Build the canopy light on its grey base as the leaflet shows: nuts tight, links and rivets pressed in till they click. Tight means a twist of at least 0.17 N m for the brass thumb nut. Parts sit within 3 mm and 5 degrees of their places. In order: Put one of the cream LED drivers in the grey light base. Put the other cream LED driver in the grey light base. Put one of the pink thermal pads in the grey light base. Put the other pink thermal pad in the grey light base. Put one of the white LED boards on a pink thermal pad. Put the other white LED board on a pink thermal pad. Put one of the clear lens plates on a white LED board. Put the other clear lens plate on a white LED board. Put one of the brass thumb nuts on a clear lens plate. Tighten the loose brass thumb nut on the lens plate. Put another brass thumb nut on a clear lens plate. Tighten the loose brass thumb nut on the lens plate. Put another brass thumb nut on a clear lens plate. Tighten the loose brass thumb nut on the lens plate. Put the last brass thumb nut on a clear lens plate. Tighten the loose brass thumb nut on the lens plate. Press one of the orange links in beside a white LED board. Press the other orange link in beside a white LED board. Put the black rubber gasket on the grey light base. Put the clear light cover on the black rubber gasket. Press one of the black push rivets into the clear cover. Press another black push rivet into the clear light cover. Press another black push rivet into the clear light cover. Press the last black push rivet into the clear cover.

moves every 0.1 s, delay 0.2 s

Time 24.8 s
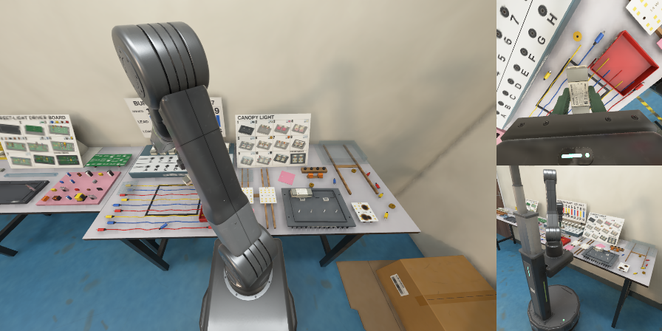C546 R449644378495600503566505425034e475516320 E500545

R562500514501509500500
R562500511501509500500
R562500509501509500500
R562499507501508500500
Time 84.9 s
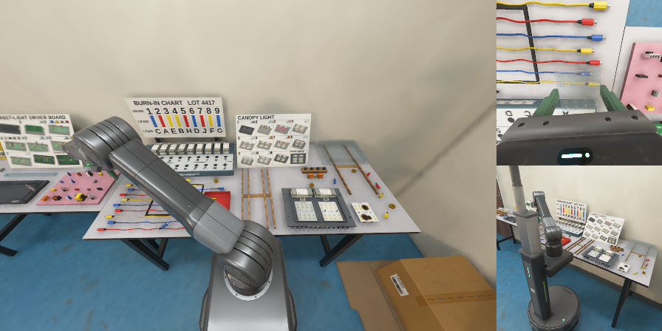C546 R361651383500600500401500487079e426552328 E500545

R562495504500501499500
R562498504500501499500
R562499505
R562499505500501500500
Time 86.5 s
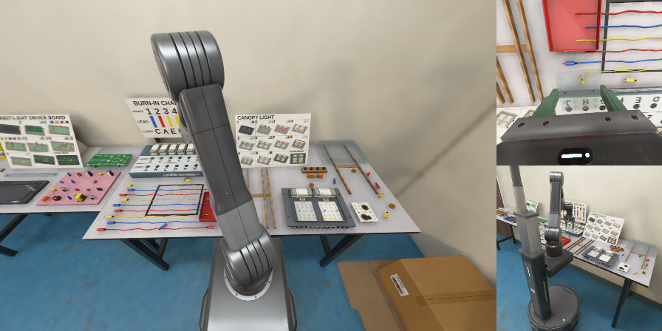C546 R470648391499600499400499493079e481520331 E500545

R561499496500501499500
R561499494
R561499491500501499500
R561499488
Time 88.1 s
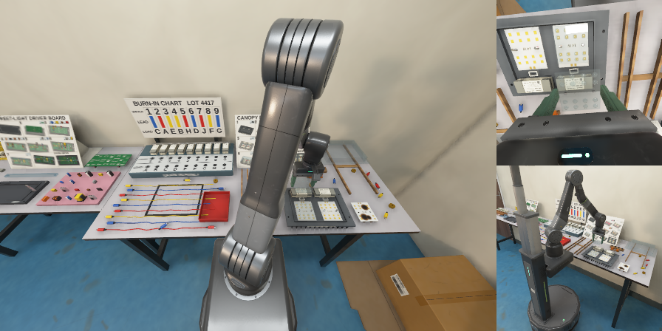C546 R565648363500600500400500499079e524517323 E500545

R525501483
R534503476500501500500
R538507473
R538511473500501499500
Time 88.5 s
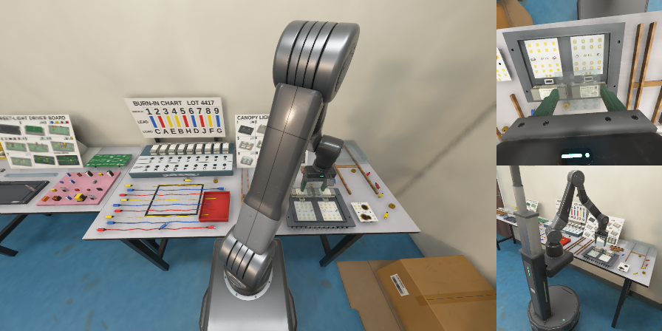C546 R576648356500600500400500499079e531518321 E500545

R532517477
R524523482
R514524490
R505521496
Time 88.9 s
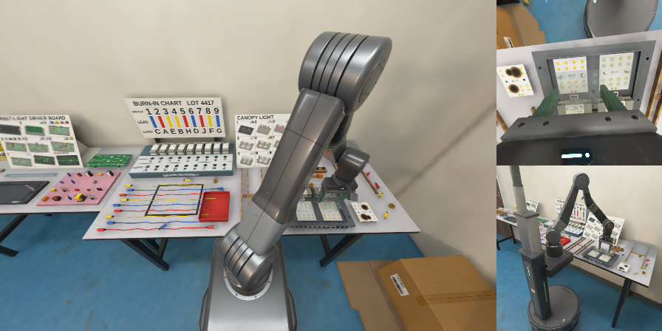C546 R591655345500600500400500500079e543523322 E500545

R500512499
R499504499
hold
R499499500
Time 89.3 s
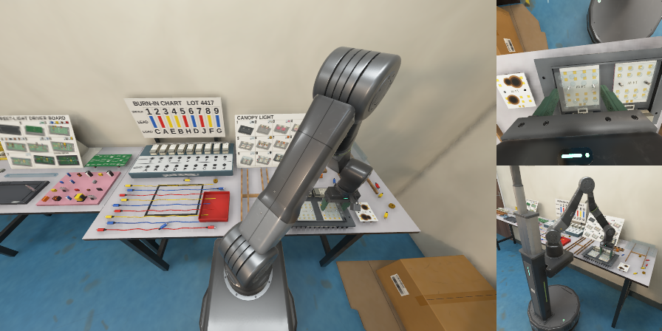C546 R594662343501600500400501500079e547526325 E500545

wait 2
R498499500
hold
R498500500
hold
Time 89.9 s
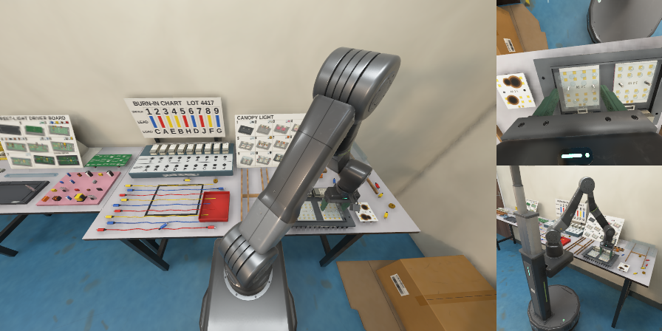C546 R594662343501600500400501500079e547526325 E500545

hold
hold
R499504499
R499508499
R499510500
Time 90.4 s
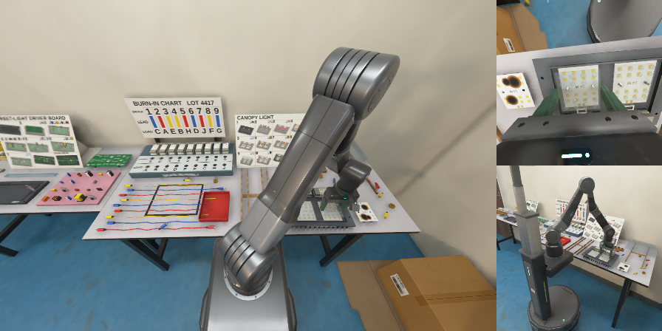C546 R593663344501600500400501500079e547526326 E500545

R499509500
R499505499
hold
hold
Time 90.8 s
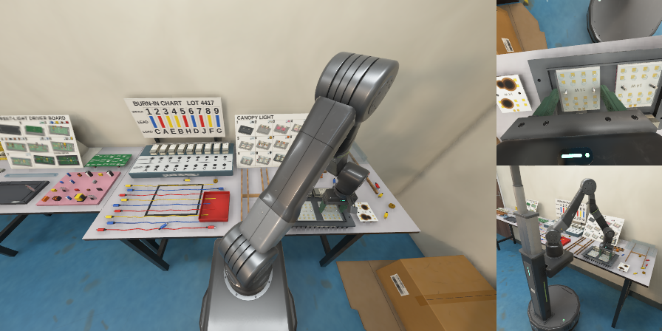C546 R593667344500600500400500500079e549528327 E500545

hold
R499499500500500500510
R499499500500500500506
hold
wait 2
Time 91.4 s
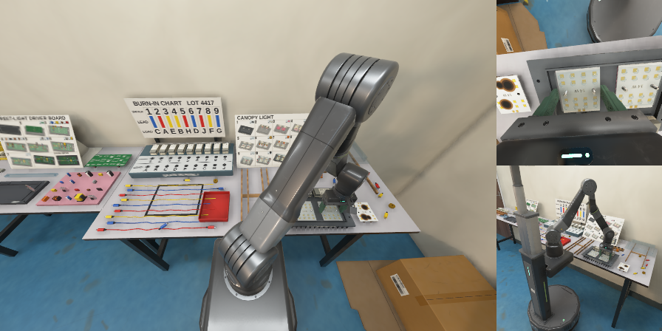C546 R593667344500600500400500500079e549528327 E500545

hold
hold
hold
R499489499
R498477502500500500489
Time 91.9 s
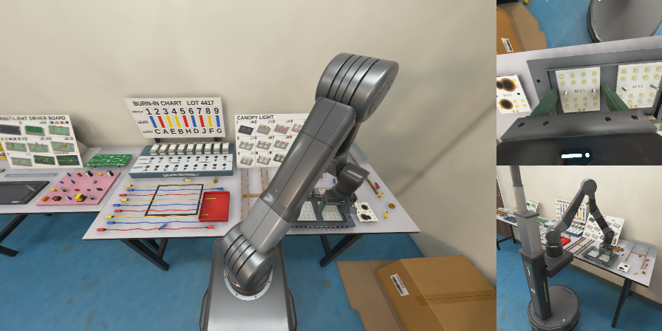C546 R593667344500600500400500500085e549528327 E500545

R496470517
R493470533500500500478
R492480541
R492491540500500500482
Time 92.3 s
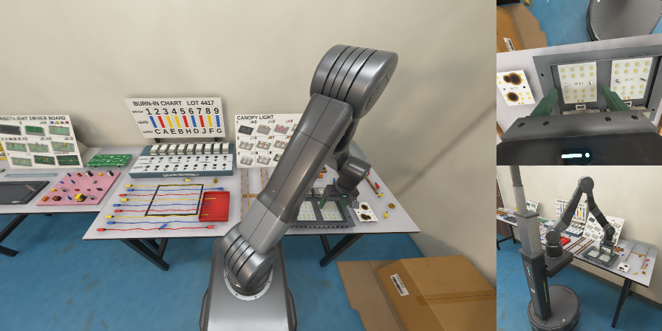C546 R592655351501600500400501500077e541523325 E500545

R494497530
R495499519501500501493
R496500519
R494501527501500500487
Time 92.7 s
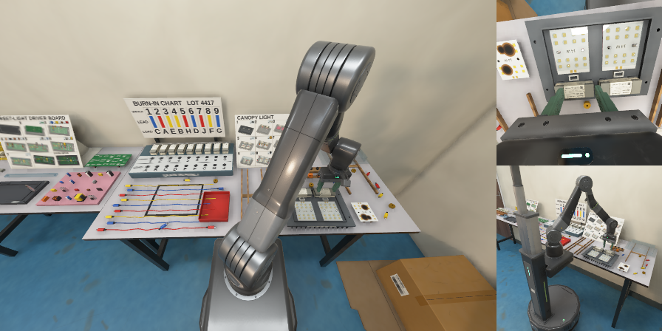C546 R589653364500600499400500500052e539525330 E500545

R492505537
R491509542500500500497
R493514532
R496516517
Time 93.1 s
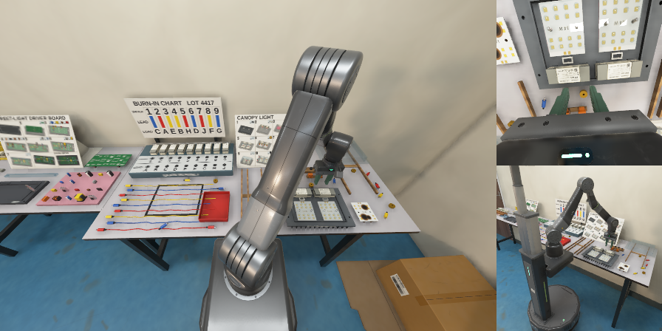C546 R587655378500600500400500500036e538529339 E500545

R498510505
hold
hold
hold
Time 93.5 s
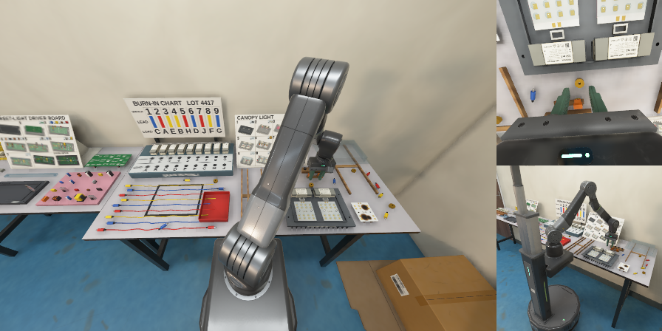C546 R586661385500600500400500500036e539533344 E500545

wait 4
R499499498
hold
hold
hold
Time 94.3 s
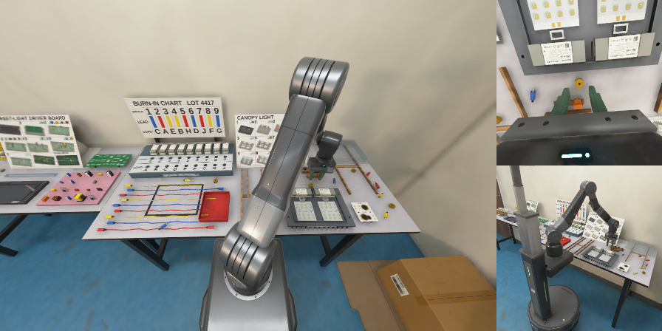C546 R586660385500600500400500500036e539533344 E500545

R499509501
R499520503
R499526503
R499526502
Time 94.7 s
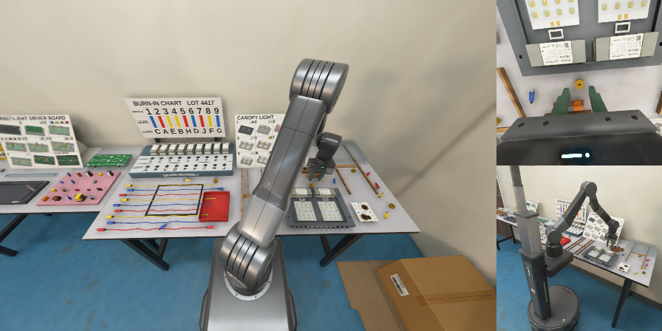C546 R586665385500600500400500500036e541535346 E500545

R499521501
R499515500
R499507499
hold
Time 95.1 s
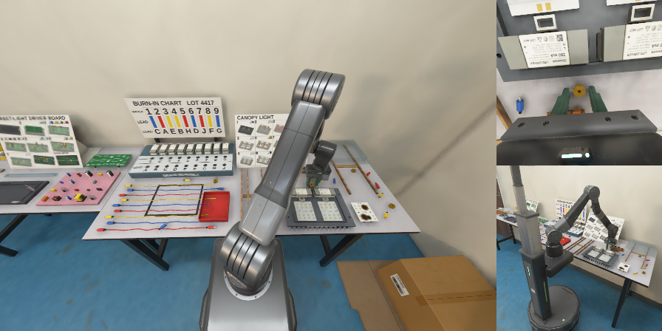C546 R586675386500600500400500500036e544541351 E500545

R499499499
R499499500500500500478
hold
hold
hold
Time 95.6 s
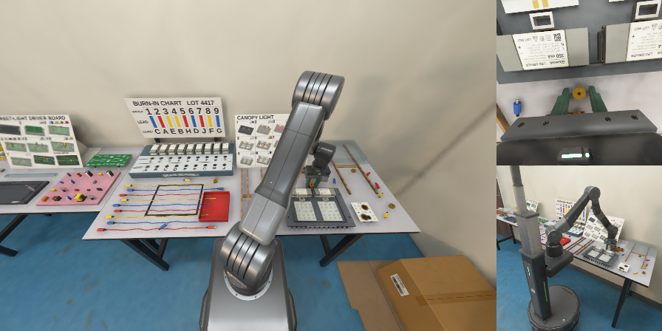C546 R586676386500600500400500500036e544542352 E500545

hold
hold
R499499499500500500491
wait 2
R499488499
R499476497501498500500
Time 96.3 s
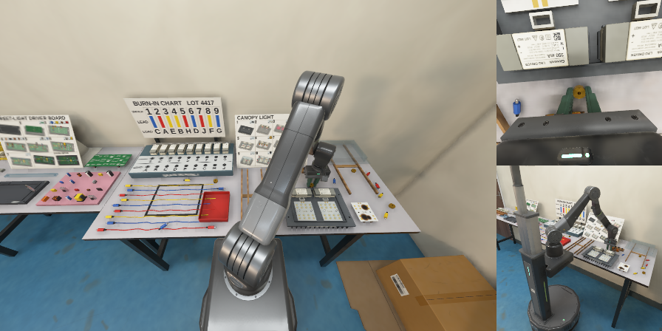C546 R585675386499600500400499500022e544542352 E500545

R495467492500490500500
R492463488500482500500
R489468484500476500500
R488476481500472500500
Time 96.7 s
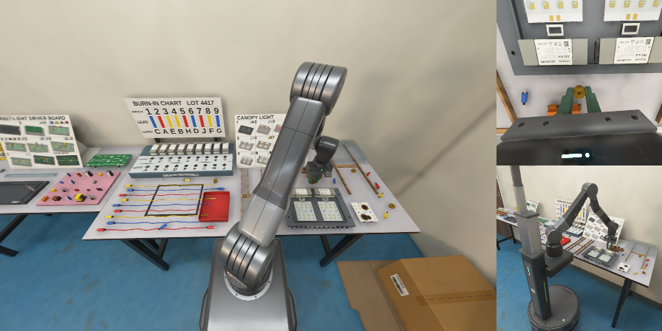C546 R584662384500600500401500485022e539533344 E500545

R487483479500468500500
R485488477500466500500
R484492476500464499500
R484494475499463499500
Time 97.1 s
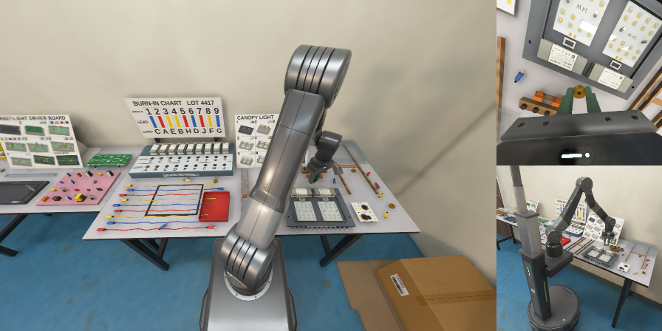C546 R578654375500600500419500441022e533525335 E500545

R486496479499468500500
R489498484500475500500
R491499486500479500500
R492499487500480500500
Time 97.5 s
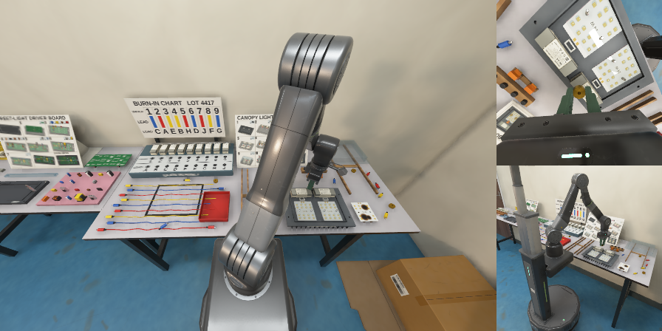C546 R573653366500600500456500410022e529521329 E500545

R488500482500473500500
R484500476500464500500
R483501473500459500500
R482503472500457500500
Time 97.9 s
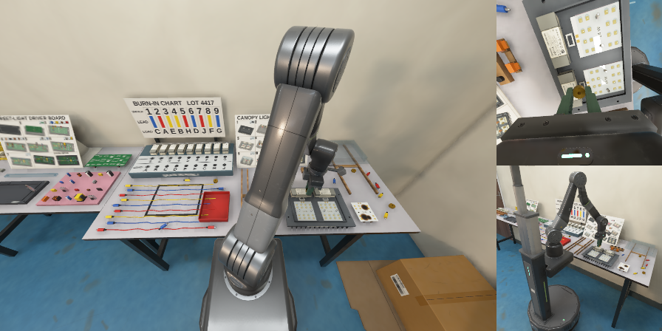C546 R567653358500600500498500400022e527518325 E500545

R482507472500457500500
R483510474500460500500
R488515482500472500500
R494517491500486500500
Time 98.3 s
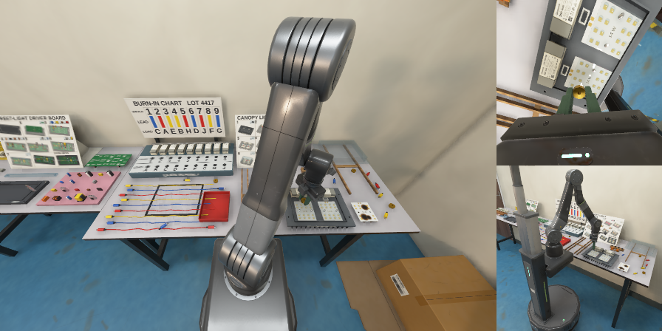C546 R559657345500600500563500422022e524516321 E500545

R497511496499494500500
hold
hold
R500500500
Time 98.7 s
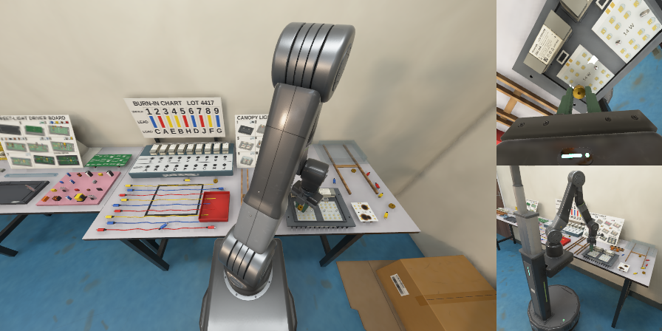C546 R558661343500600500570500428022e526518324 E500545

hold
R500503500
R499506499
R499507499
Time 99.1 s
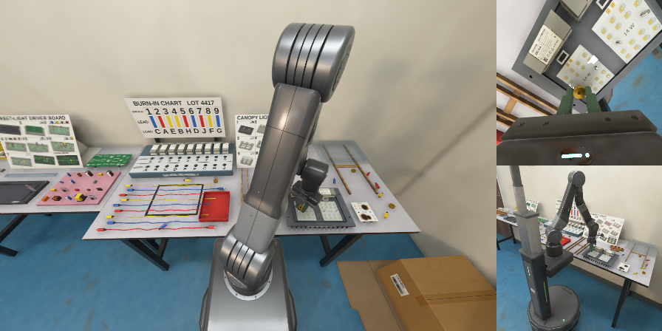C546 R559662344500600500570500428022e527518325 E500545

R500506500
R500504500
hold
hold
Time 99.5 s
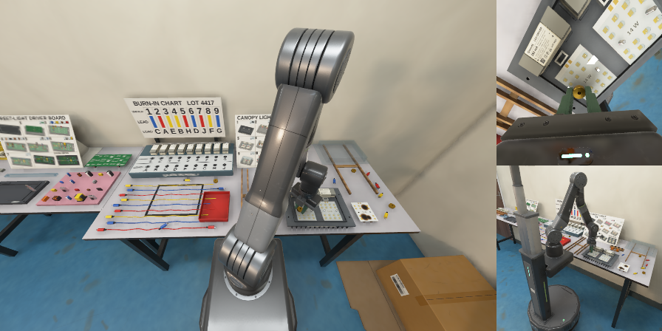C546 R559664343500600500569500428022e529520328 E500545

R500501499501523500500
R500501499501547500500
R500501499500554500500
R500500499500554500500
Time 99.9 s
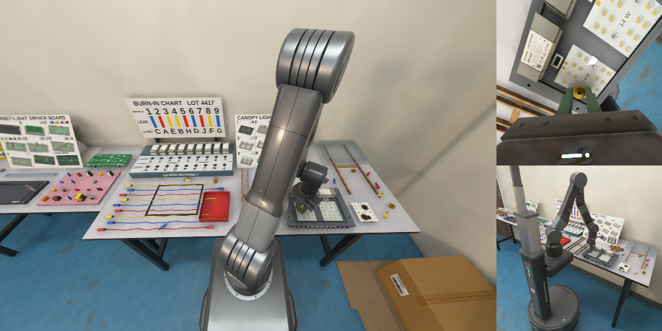C546 R559664343500600500541500409022e529520327 E500545

R500500499500555500500
R500501499500555500500
R500501499500555500500
R499501499500555500500
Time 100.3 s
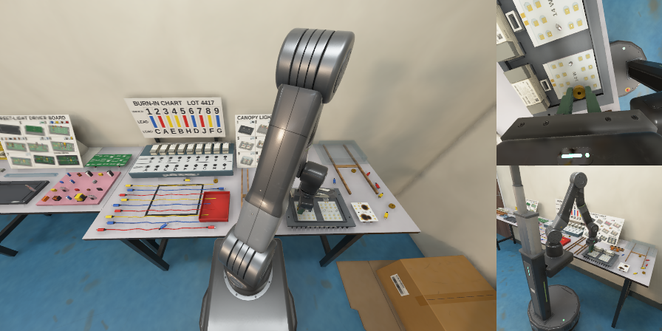C546 R559664344500600500460500408022e529520328 E500545

R499501499500555500500
R499500498500555500500
R499500498500555501500
R499501498500555501500
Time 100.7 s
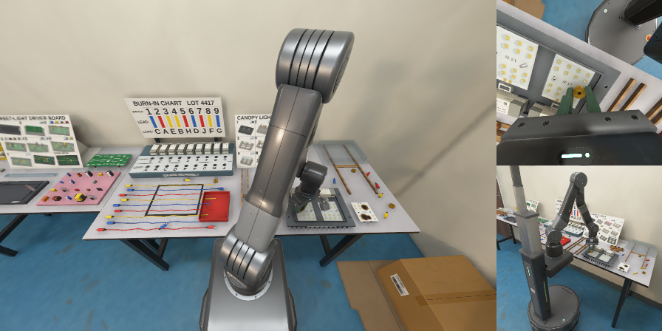C546 R559664344500600500405500469022e529520328 E500545

R499501498500555500500
R499501498500554500500
R499501498500554501500
R499500498500555501500
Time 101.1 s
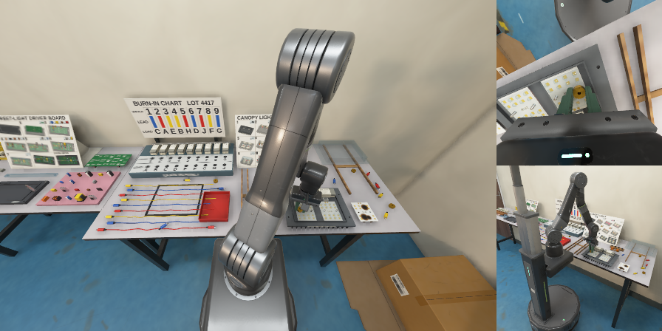C546 R559664344500600500413500549022e529520328 E500545

R498500499500555501500
R498500499500555501500
R498501499500555501500
R498501499500555501500
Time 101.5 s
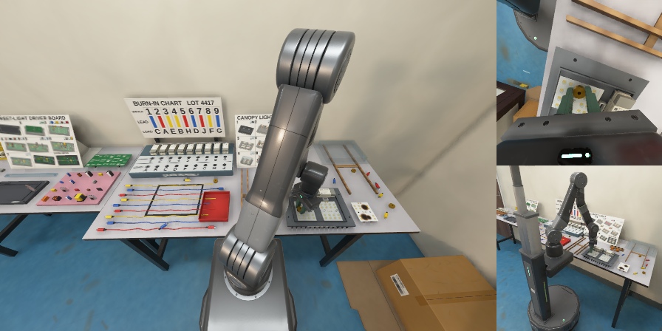C546 R559665344500600500479500598022e529520328 E500545

R498500499500555500500
R498500499500554500500
R498500499501554501500
R498500499501555500500
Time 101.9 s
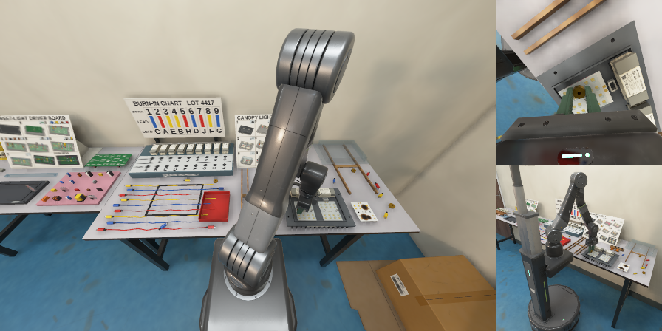C546 R559665344500600500558500581022e529520328 E500545

R499500500500555500500
R499500500500554500500
R499500500500554500500
R499501500500550500510
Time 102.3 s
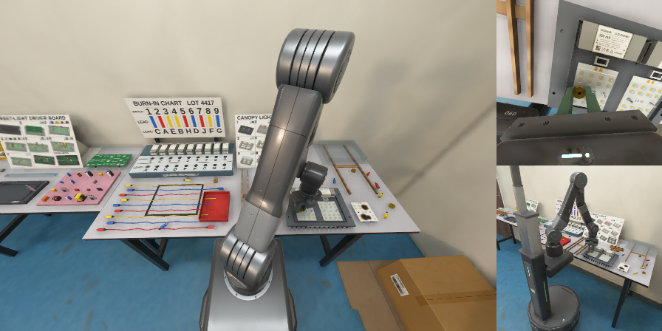C546 R559665344500600500599500511022e529520328 E500545

R499501500500531500509
R499500500500511500500
hold
R499500499500496500500
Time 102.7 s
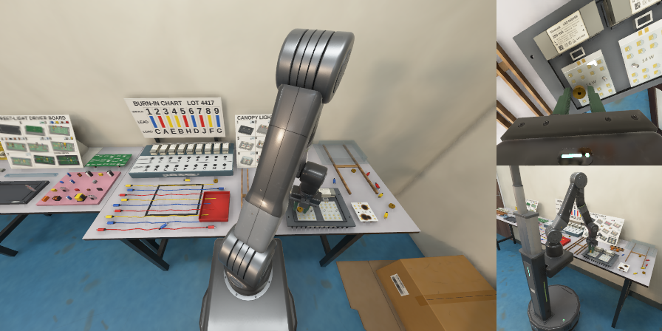C546 R559665344500600500593500463032e529520328 E500545

R499500499500476500500
R500499500501456500500
R500499500501447500500
R499500499500446500500
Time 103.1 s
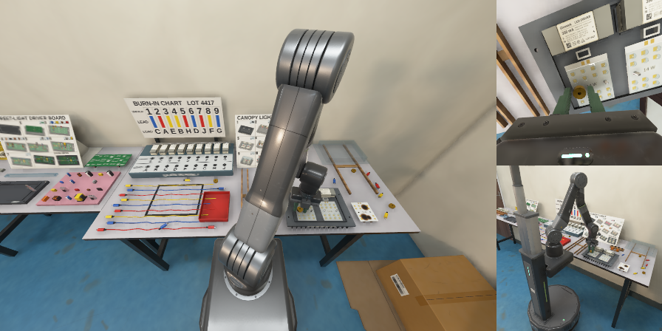C546 R559665344500600501600500497031e529520328 E500545

R499500499500446500500
R499499500500446500500
R500499500500446500500
R500499500500446500500
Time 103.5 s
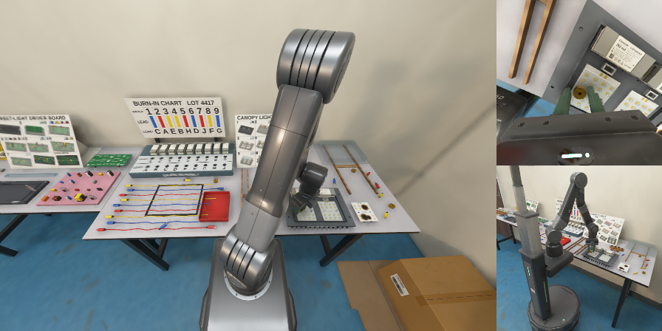C546 R558665344500600501569500572031e529520328 E500545

R499500499500446500500
R499500499500446499500
R499499500500446500500
R499499500500446500500
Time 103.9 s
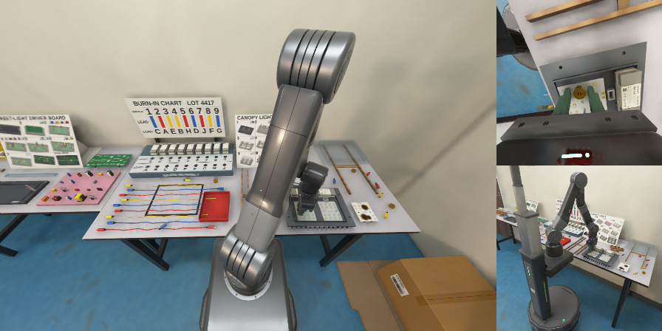C546 R559665343500600500492500600031e529520328 E500545

R500500499500446500500
R500500499500446500500
R500499500500446500500
R499499500500446500500
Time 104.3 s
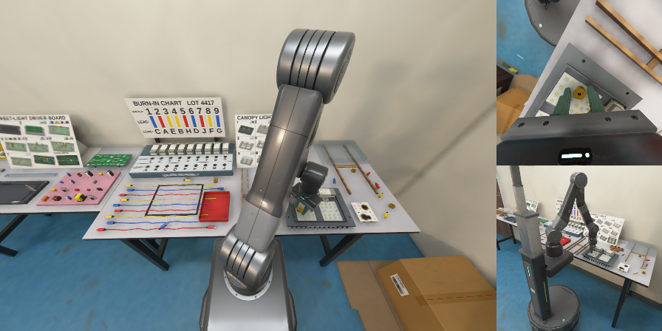C546 R559665343499600500421499561031e529520328 E500545

R499499500500446500500
R500500499500445499500
R500500499501445499500
R499499499500446500500
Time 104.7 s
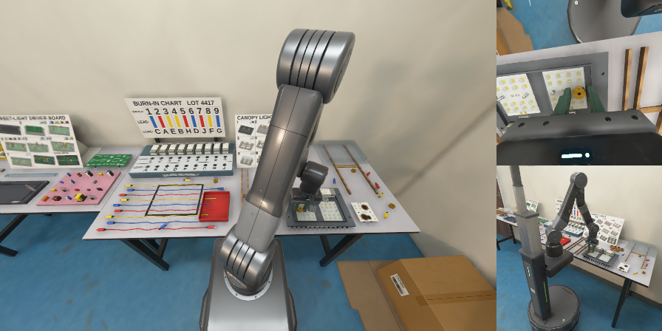C546 R559665343500600500402500482031e529520328 E500545

R499499500500447500500
R499500500500446500500
R499500499500446500500
R499499499500446500500
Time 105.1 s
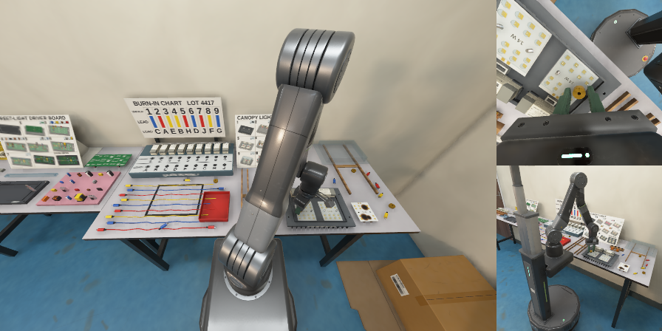C546 R559665344500600500448500415031e529520328 E500545

R500499500500446500500
R500499500500450500483
R500500500500469499500
hold
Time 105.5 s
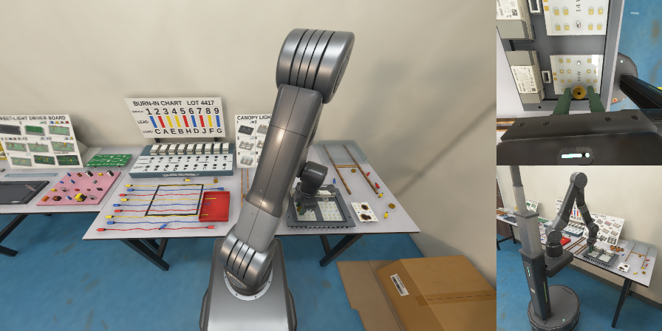C546 R559664344500600499526500403031e529520328 E500545

R499499499500499500500
R499499499
hold
hold
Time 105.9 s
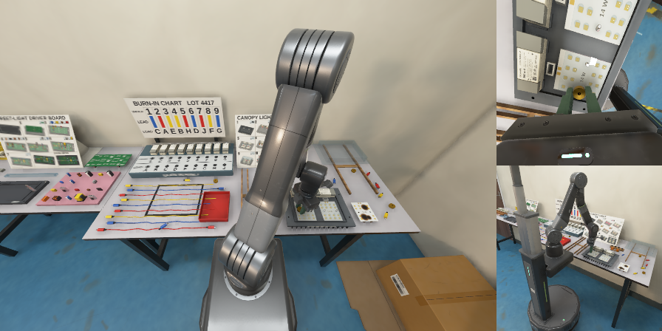C546 R559665344501600500534499406022e529520328 E500545

R499499499500500500491
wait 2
R499499499500523500500
R499499499500546500500
R499499499500553500500
R499499499501554500500
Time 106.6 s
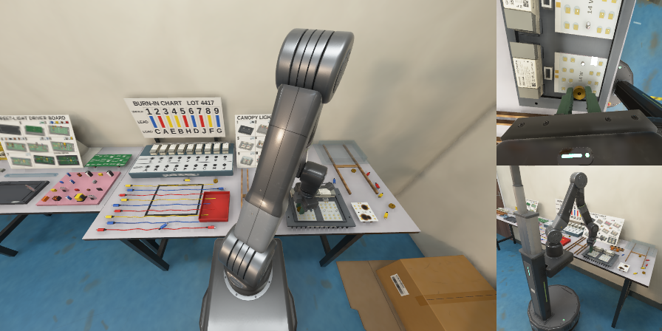C546 R559665344501600499500499400022e529520328 E500545

R499499499501554500500
R499499500500554500500
R499499500500554500500
R499499500500554500500
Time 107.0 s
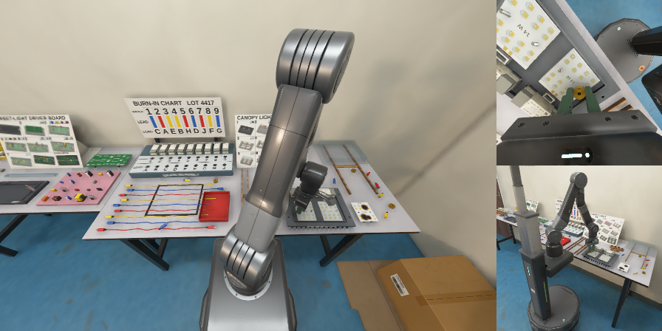C546 R559665343500600499426500433022e529520328 E500545

R499499500500554500500
R499499500501554500500
R499499500501554500500
R499499500500554500500
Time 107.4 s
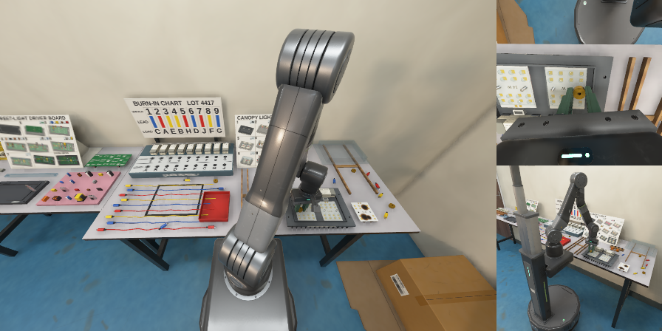C546 R559665343500600500402500520022e529520328 E500545

R499499500500554500500
R500499500501554500500
R500499500500554500500
R500499500500554500500
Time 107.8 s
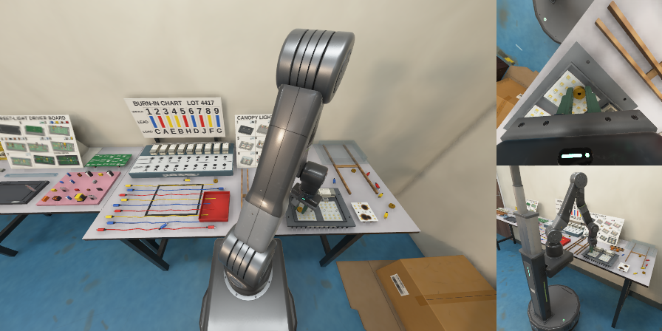C546 R559665343500600500440500580022e529520328 E500545

R500499500501554500500
R500499500500554500500
R500499500500554500500
R500499499500554500500
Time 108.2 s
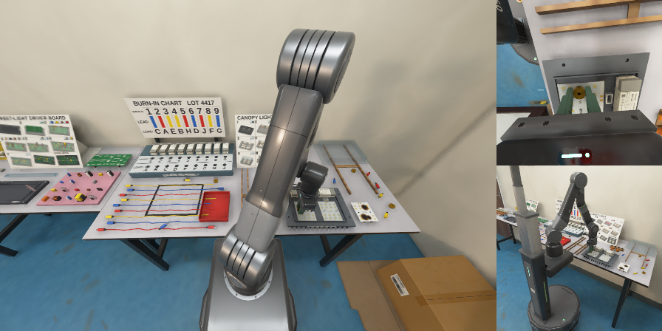C546 R559665344499600500520500598022e529520328 E500545

R500499499500554500500
R500499499500554500500
R500499499500554500500
R500499499500553500500
